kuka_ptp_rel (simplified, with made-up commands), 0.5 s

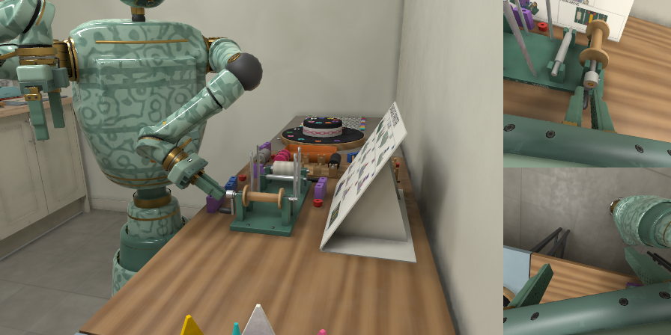R joints 102 64 -77 125 -125 129 -57, 387 -273 281, 0 0 -100, -96 29 0, 110. L joints 94 -9 -126 102 114 -139 36, 418 67 78, 58 58 -57, 70 -71 0, 13. Torso joints 321. Base. Camera 1240 -287 424, -84 46 -30, 49 87 -3

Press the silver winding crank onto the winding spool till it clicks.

R: PTP_REL {A1 0.01, A2 -0.08, A3 -0.02, A4 -0.04, A5 -0.02, A6 0.02, A7 0.02}
L: PTP_REL {A1 -0.11, A2 0.52, A3 0.11, A4 -0.03, A5 -0.55, A6 0.07, A7 -0.50}
L: GRIP(33.8)
